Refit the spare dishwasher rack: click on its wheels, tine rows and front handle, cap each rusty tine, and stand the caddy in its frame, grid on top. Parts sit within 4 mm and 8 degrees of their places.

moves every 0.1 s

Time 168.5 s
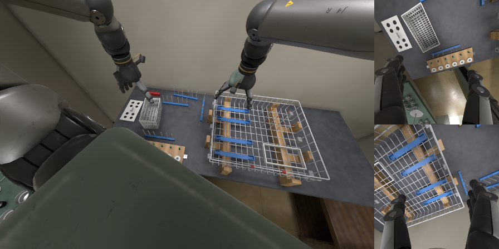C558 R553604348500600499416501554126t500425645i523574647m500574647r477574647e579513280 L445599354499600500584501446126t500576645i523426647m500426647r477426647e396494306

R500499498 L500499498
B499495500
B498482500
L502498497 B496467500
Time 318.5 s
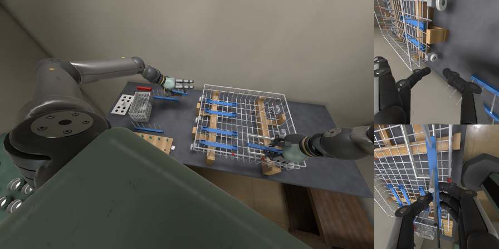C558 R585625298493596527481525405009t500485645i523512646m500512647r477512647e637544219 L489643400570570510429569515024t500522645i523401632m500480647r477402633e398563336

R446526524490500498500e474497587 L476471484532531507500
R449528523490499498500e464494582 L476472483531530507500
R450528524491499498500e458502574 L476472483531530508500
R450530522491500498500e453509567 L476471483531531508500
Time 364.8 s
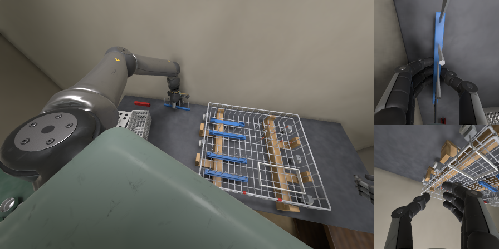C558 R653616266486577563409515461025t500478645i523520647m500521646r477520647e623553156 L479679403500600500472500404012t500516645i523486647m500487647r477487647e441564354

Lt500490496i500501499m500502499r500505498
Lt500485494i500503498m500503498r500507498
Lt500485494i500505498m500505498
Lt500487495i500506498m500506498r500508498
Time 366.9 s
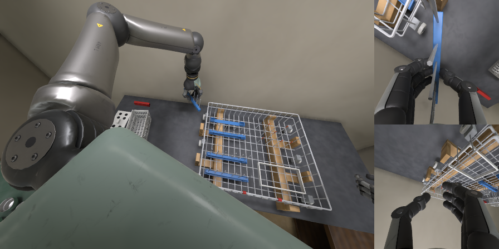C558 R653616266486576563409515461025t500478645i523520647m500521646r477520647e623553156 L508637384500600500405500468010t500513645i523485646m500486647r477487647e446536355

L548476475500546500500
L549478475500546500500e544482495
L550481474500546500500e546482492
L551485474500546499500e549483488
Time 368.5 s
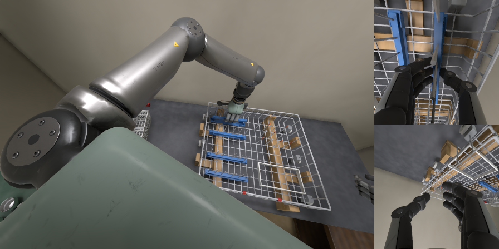C558 R652616266486576563409515461025t500478645i523520647m500521646r477520647e622553156 L562651358500600500519500598010t500513645i523486647m500486647r477487647e498541343

hold
hold
hold
hold
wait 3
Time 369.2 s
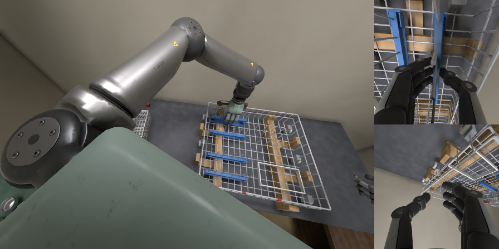C558 R652616266486577563409515461025t500478645i523520647m500521646r477520647e622553157 L562651358500600500519499598010t500513645i523486647m500486647r477487647e498541343

L497502501499501500500
L497506501497502501500
L498507501497502501500
L498507501498502501500
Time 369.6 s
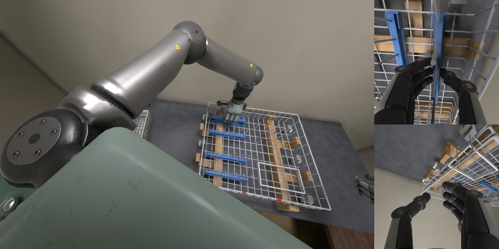C558 R652616266486577563409515461025t500478645i523520647m500521646r477520647e622553157 L561654358499600497521503598010t500513645i523486647m500486647r477487647e499543342

hold
L498500500499501500500
hold
L498499499
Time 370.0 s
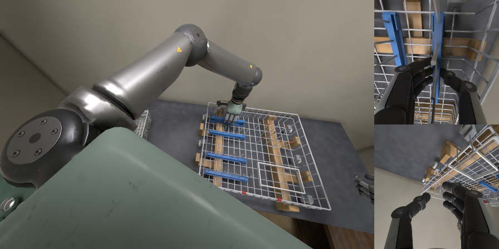C558 R652616266486577563409515461025t500478645i523520647m500521646r477520647e622553157 L561655359498600496523505597010t500513645i523486647m500486647r477487647e499544342

hold
hold
L498501499501499501500
L497503499501499502500
L497505499501500502500e506511496
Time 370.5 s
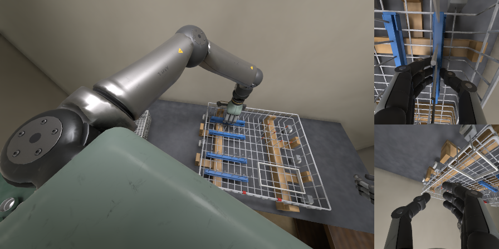C558 R652616266486577563409515461025t500478645i523520647m500521646r477520647e622553157 L561656358497600497522504598010t500513645i523486647m500486647r477487647e500545341

L498506499501500502500e507514497
L498507500e506513496
L499505500e505509497
L500503499i500507497m500506497r500509496e504508497
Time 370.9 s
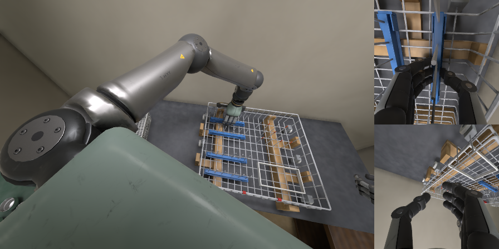C558 R652616266486576563409515461025t500478645i523520647m500521646r477520647e622553157 L561659358495600497521504598010t500513645i523486647m500486646r477487647e502549340

L502501499e505506495
L500501499499500498500e500503500
L498500499499500496500
hold
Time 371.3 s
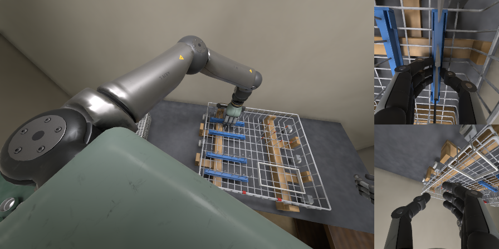C558 R652616266486576563409515461025t500478645i523520647m500521646r477520647e622553157 L561660358497600496522504598010t500514645i523486646m500487646r477488646e500550341

hold
hold
hold
hold
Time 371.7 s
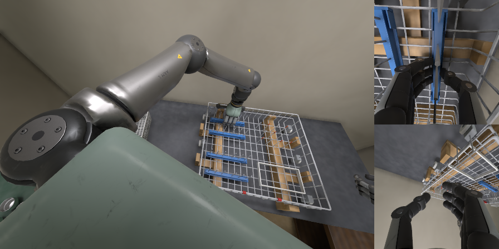C558 R652616266486576563409515461025t500478645i523520647m500521646r477520647e622553157 L561660358498600497522504598010t500514645i523486646m500487646r477488646e500550342

L498501500t500485493i500508497m500508497r500510496
L497504500t500474485i500514494m500514494r500517492
L498506500t500465477i500520491m500520491r500522489
L498506499t500465477r500523489
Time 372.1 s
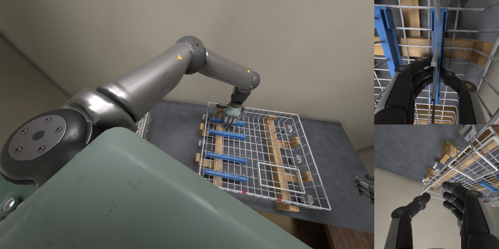C558 R652616266486576563409515461025t500478645i523520647m500521646r477520647e623553157 L561661359498600497522504598008t500512644i523486646m500487646r477488646e500551342

L498508499i500521491
L498510499r500523489
L498510499t500465475i500520491r500521490
hold
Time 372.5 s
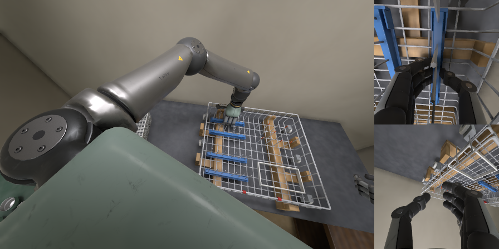C558 R653616266486576563409515461025t500478645i523520647m500521646r477520647e623553158 L562661359499600497522504598007t500512644i523486646m500487646r477488646e501551342

hold
L498506499
L498502499t500472484i500515494m500515494r500516494
Lt500490495i500505498m500505498r500506498
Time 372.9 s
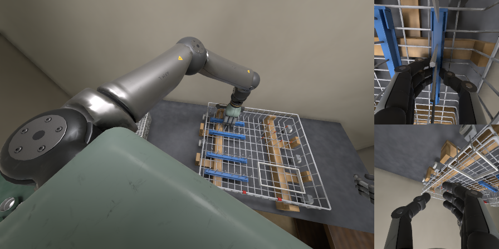C558 R653616266486577563409515461025t500478645i523520647m500521646r477520647e623553157 L561661359498600496522504598008t500512644i523486646m500487646r477488646e500551342

L498502499t500501500i500500501m500499500r500499500
Li500499500
hold
Lt500500499m500499500r500499500
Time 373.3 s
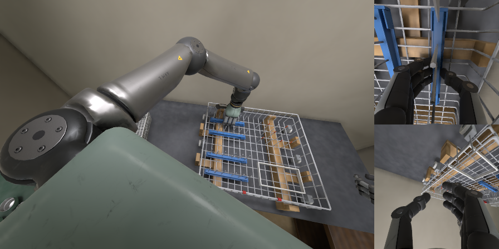C558 R652616266486576563409515461025t500478645i523520647m500521646r477520647e623553157 L561661359498600496522504598012t500514644i523484646m500485646r477486646e500551342

Lt500502500i500497500m500497500r500497500
Lt500506500i500494500m500494500r500494500
Lt500508501i500494500r500493500
Lt500509501i500497500m500497500
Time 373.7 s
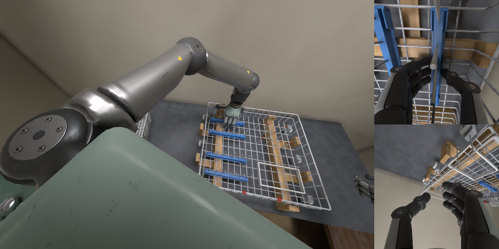C558 R652616266486577563409515461025t500478645i523520647m500521646r477520647e622553157 L561662358498600496522504598022t500520644i523479646m500480646r477481646e500551342

Lt500506501m500499501r500498501
Lt500502501
hold
Lt500499500
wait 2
L498496499
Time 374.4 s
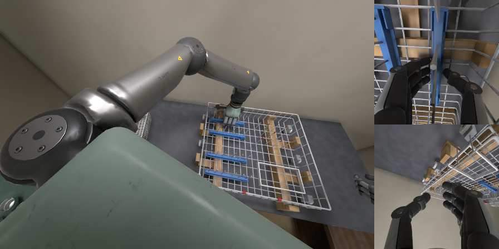C558 R652616266486576563409515461025t500478645i523520647m500521646r477520647e622553157 L561661358498600496522504598026t500523645i523479646m500480647r477480647e500551342

L498492499
L498483500
L496473500
L487460503
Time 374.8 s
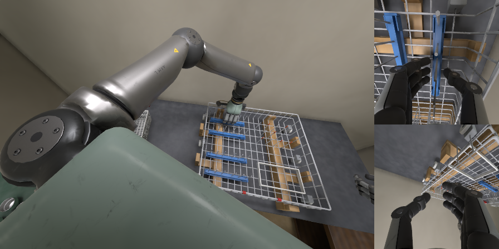C558 R652616266486576563409515461025t500478645i523520647m500521646r477520647e622553157 L560652359498600497522504598025t500523645i523479646m500480647r477480647e497546343

L476452507t500502500i500498501m500498500r500498500
L460457512t500505500i500495501m500494500r500494500
L447467516t500507500i500493501m500492500r500493500
L440480520500500500500e449481514
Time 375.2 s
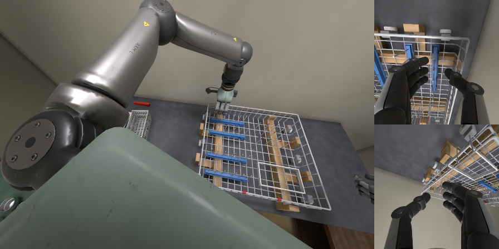C558 R652616266486576563409515461025t500478645i523520647m500521646r477520647e622553157 L542635365499600497522503598035t500527645i523474647m500474647r477474647e480533350

L438488521e446486511
L438493520500499500500e449490507
L437495521
L437496521
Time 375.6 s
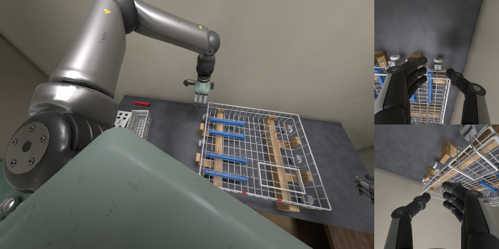C558 R653616266486576563409515461025t500478645i523520647m500521646r477520647e623553156 L515633374499600497521503598040t500530645i523472647m500472647r477473647e455528354

L437497521501500500500
L436498521501499500500e448508496
L436499522
L436501522
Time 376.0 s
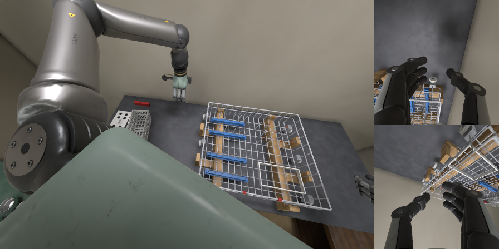C558 R653616266486576563409515461025t500478645i523520647m500521646r477520647e623553156 L487632384499600498520502598040t500530645i523472647m500472647r477473647e431530352

L437503522501500500500
L438507521
L438511521501499500500e465516488
L440516520
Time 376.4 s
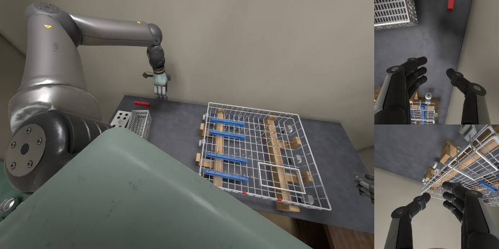C558 R653616266486576563409515461025t500478645i523520647m500521646r477520647e623553157 L460636393500600499519501598040t500530645i523472647m500472647r477473647e414535346

L440520520501499500500
L443525520e482519492
L444529519e487524495
L446532518501500500500e492523498
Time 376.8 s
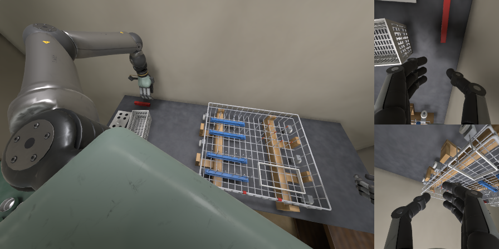C558 R653616266486577563409515461025t500478645i523520647m500521646r477520647e623553157 L435648402500600499519501598040t500530645i523472647m500472647r477473647e406544343

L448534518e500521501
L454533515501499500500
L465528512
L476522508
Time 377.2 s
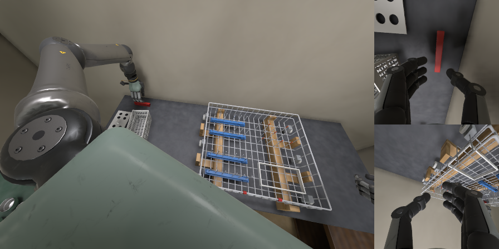C558 R653616266486577563409515461025t500478645i523520647m500521646r477520647e624553157 L417662408500600499518501598040t500530645i523472647m500472647r477473647e407552343

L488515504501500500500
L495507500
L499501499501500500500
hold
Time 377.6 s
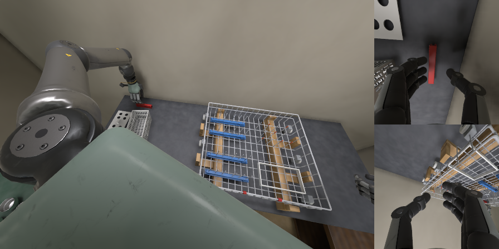C558 R653616266486577563409515461025t500478645i523520647m500521646r477520647e623553157 L415665409500600500518500598040t500530645i523472647m500472647r477473647e408554344

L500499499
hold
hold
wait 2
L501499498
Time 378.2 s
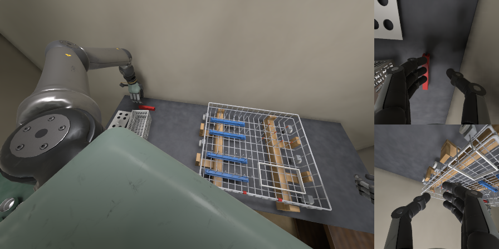C558 R653616266486577563409515461025t500478645i523520647m500521646r477520647e623553157 L415665409500600500518500598040t500530645i523472647m500472647r477473647e408554344

hold
hold
hold
L509501487500501500500
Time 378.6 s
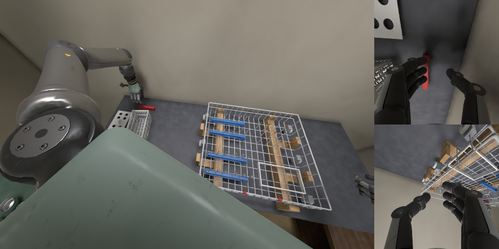C558 R653616266486577563409515461025t500478645i523520647m500521646r477520647e623553157 L415665408500600500518500598040t500530645i523472647m500472647r477473647e408554344

L516503475500502500500
L515502474
L512501480500501500500
L506500490500501500500
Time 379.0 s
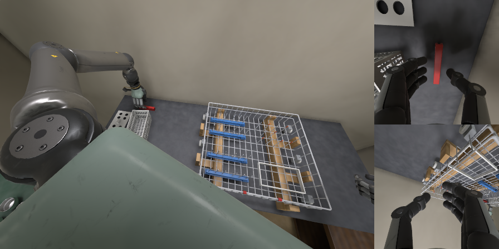C558 R653616266486576563409515461025t500478645i523520647m500521646r477520647e624553157 L422666399500600500521500598040t500530645i523472647m500472647r477473647e402553340

L502500497
hold
hold
hold
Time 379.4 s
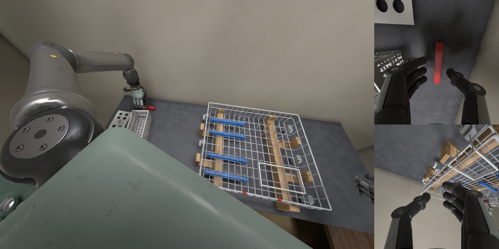C558 R653616266486577563409515461025t500478645i523520647m500521646r477520647e623553157 L422666399500600500521500598040t500530645i523472647m500472647r477473647e401553340

hold
L502506499
L504515500499499500500t500498500i500503500m500502500r500503500
L505522500t500495500i500506500m500506500r500506500
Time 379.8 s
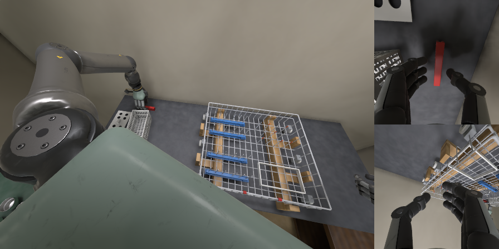C558 R653616266486577563409515461025t500478645i523520647m500521646r477520647e624553157 L423671399500600499520501598039t500529645i523473647m500472647r477474647e404555341

L504524500499499500500
L502518500t500495500i500505500m500506500
L500511499t500498499i500502499m500502499r500502499
Lt500494499i500504499m500503499r500504499
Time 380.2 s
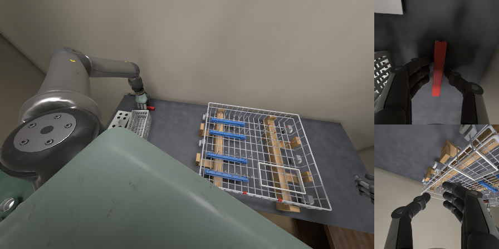C558 R653616266486577563409515461025t500478645i523520647m500521646r477520647e623553156 L424678399500600498519502598029t500524645i523479647m500478647r477479647e408559343

L500500499t500497500i500504500m500503500r500504500
Lt500495500i500505500m500506500r500504500
Lt500496500i500505500m500504500r500504500
Lt500496500i500505500m500505500r500505500
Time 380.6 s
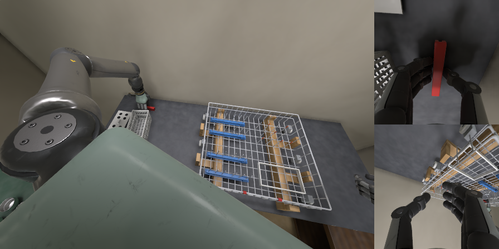C558 R653616266486577563409515461025t500478645i523520647m500521646r477520647e623553157 L424678399500600499519501598019t500520644i523484647m500483646r477483646e408559343

Lt500496500i500505500m500505500
Lt500496500r500504500
Lt500498499i500501499m500500499r500501499
Lt500493497i500503498m500502498r500503498
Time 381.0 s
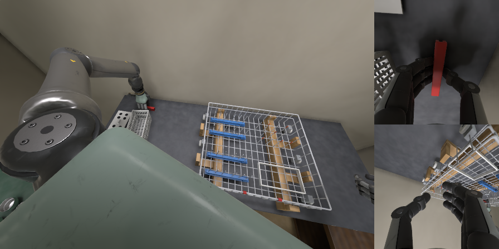C558 R653616266486577563409515461025t500478645i523520647m500521646r477520647e623553157 L424678399500600499519501598016t500519645i523486647m500485646r477485647e408559344

Lt500488495i500505498m500504498r500505498
Li500506498
Lm500505499r500506498
Li500507498
Lr500507498
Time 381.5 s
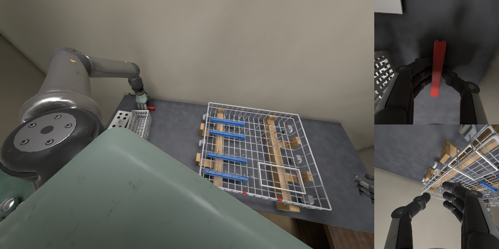C558 R653616266486577563409515461025t500478645i523520647m500521646r477520647e623553157 L424678399500600499519501598014t500517644i523486646m500485646r477485646e408559343

Lm500506498
hold
hold
L499496499
L499492499
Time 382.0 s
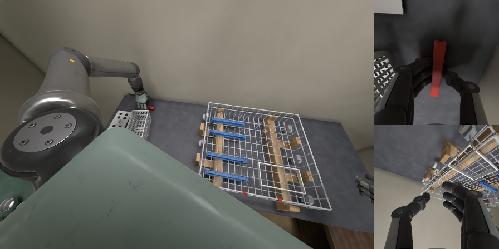C558 R653616266486577563409515461025t500478645i523520647m500521646r477520647e623553157 L424677399500600499519501598014t500517644i523486647m500486646r477486646e408559343

L500482499
L501470498
L508460491
L517455481e481480488
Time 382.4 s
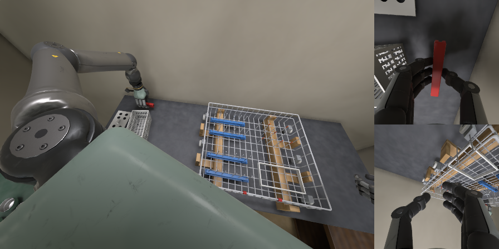C558 R653616266486577563409515461025t500478645i523520647m500521646r477520647e623553156 L427664396500600499519501598014t500517644i523486647m500486646r477486646e402554340

L526455472
L533459466
L536464463
L537465462
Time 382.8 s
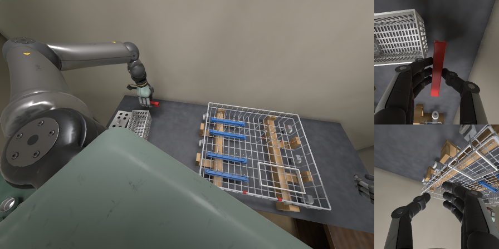C558 R653616266486577563409515461025t500478645i523520647m500521646r477520647e623553157 L442647382500600500519500598014t500517644i523486647m500486646r477486646e394548334

L537468461
L539471460
L540476459
L542479457e515489512
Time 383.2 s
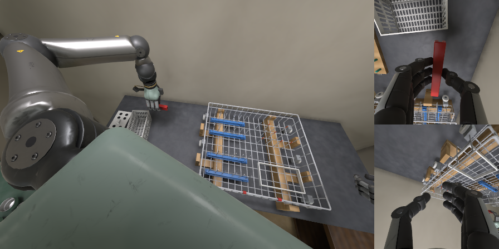C558 R653616266486577563409515461025t500478645i523520647m500521646r477520647e624553157 L459635365500600500519500598014t500517644i523486647m500486646r477486646e395546335

L543483456e521483516
L543487456e528478519
L539492459e534479520
L535495463e535484519
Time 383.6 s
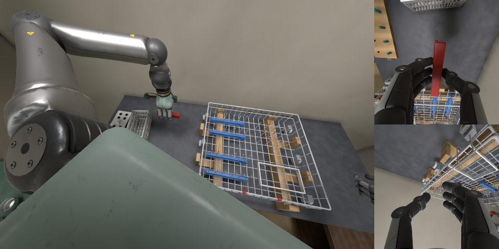C558 R653616266486577563409515461025t500478645i523520647m500521646r477520647e623553157 L477630347500600500519500598014t500517644i523486647m500486646r477486646e406538342

L527498471499499500500e530491516
L518500479e523495511
L508500490e510497505
L501500497
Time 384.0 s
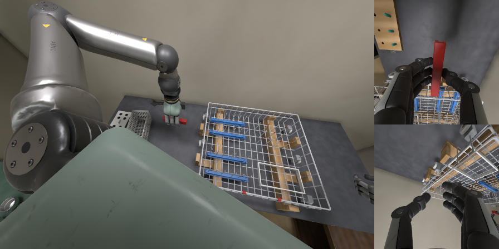C558 R653617266486577563409515461025t500478645i523520647m500521646r477520647e623553157 L484630340500600499518501598014t500517644i523486647m500486646r477486646e415535347

hold
hold
hold
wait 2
L498499500
